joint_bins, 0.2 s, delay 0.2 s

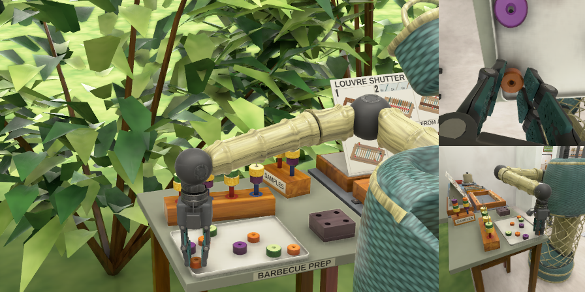R joints 98 -5 84 95 98 83 -60, 542 336 42, 0 0 -100, -36 -93 0, 27. Torso joints 568. Camera -918 760 891, 89 -30 -35, -32 -95 -1

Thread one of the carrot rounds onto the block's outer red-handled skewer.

134 130 133 117 135 135 116 40 128
